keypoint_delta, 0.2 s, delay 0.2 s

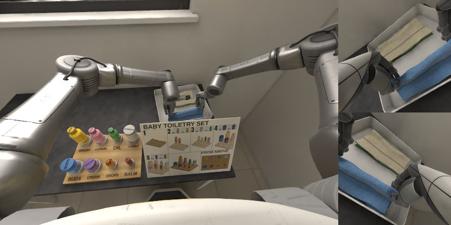R 195 611 503, 6 97 -25, -21 26 94, 3, tips 18 44 132, 25 63 135, 7 63 135, -11 59 131. L 12 611 464, 6 97 -26, 20 -26 -94, 5, tips 18 -44 133, 24 -64 134, 7 -65 135, -11 -60 131. Base. Head -4 52. Camera 690, 0 79 61, 100 0 0

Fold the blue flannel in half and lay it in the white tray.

R497516514499502507501499498t501513495i498492497m500496498r500500500 L498516514498502506499499497t501488496i499508497m500505498r500500500 B500500500
